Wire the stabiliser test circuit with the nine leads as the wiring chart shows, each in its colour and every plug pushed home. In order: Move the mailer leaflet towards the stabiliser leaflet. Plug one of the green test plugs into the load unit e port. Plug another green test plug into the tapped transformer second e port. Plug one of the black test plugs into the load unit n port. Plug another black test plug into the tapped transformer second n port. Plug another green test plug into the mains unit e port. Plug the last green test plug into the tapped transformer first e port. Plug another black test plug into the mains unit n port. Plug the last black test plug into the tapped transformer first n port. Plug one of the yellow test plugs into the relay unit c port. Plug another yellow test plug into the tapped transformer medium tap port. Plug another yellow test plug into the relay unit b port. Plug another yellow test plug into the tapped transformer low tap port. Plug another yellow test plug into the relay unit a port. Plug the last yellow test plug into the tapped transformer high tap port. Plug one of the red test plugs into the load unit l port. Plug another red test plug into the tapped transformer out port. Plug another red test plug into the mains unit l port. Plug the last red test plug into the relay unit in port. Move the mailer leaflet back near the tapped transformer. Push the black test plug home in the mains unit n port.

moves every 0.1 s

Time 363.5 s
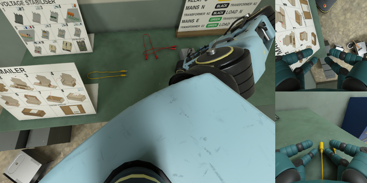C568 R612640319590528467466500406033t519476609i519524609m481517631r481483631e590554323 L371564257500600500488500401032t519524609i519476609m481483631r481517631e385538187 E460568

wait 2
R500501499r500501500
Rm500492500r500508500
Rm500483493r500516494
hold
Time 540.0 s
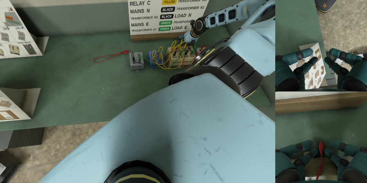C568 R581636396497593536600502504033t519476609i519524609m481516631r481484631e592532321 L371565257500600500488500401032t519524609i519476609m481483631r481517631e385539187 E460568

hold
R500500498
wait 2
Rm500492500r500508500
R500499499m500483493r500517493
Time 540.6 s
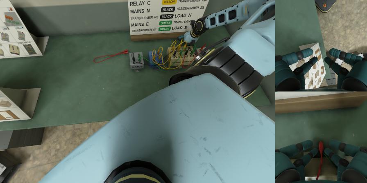C568 R581636395497593537600502504033t519476609i519524609m481516631r481484631e592532320 L371565257500600500488500401032t519524609i519476609m481483631r481517631e385539187 E460568

Rm500483493r500517493
Rm500483492r500517492
Rm500484491r500516491
Rm500485491
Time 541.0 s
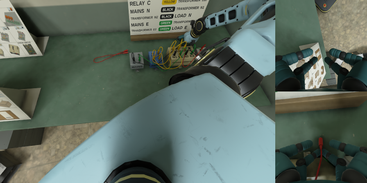C568 R581636395497593537600502504033t519476609i519524609m481506628r481494628e592532320 L371565257500600500488500401032t519524609i519476609m481483631r481517631e385539187 E460568

Rr500515491
hold
hold
Rm500511503r500489503
hold
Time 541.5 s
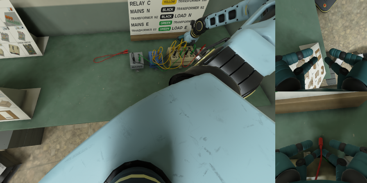C568 R581636395497593537600502504033t519476609i519524609m481508628r481492628e592532320 L371565257500600500488500401032t519524609i519476609m481483631r481517631e385539187 E460568

hold
Rr500494502
hold
hold
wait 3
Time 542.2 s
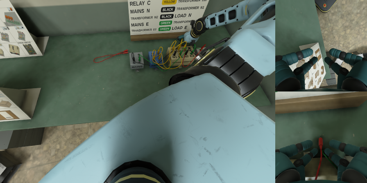C568 R581636395497593537600502504033t519476609i519524609m481516631r481484631e592532320 L371565257500600500488500401032t519524609i519476609m481483631r481517631e385539187 E460568

R500500506500500502500
R500502513500500504500
R500505514
R499508511500500503500
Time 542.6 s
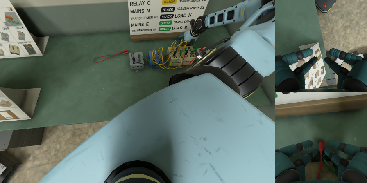C568 R580637399494593536600505504033t519476609i519524609m481516631r481484631e592535321 L371565257500600500488500401032t519524609i519476609m481483631r481517631e385539187 E460568

R499506506
R500503503
hold
hold
hold
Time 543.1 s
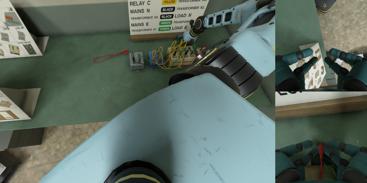C568 R580639400493593536600506503033t519476609i519524609m481516631r481484631e592539321 L371565257500600500488500401032t519524609i519476609m481483631r481517631e385539187 E460568

Rm500492500r500508500
Rm500483493r500517493
Rm500483493r500517493
Rm500483492r500517492
hold
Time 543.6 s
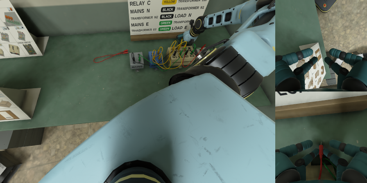C568 R580639400493593536600506503033t519476609i519524609m481511630r481489630e592539321 L371565257500600500488500401032t519524609i519476609m481483631r481517631e385539187 E460568

Rm500484492r500517492
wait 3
R500488499498504500500
R501474499495509500500
R502456500490516500500
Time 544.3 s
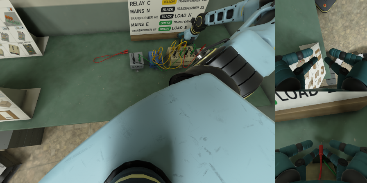C568 R580634400495594534600506498033t519476609i519524609m481511630r481489630e592537321 L371565256500600500488500401032t519524609i519476609m481483631r481517631e385539187 E460568

R503443499486523501500
R504438497482529503500
R506440494479534505500
R508456490477538508500
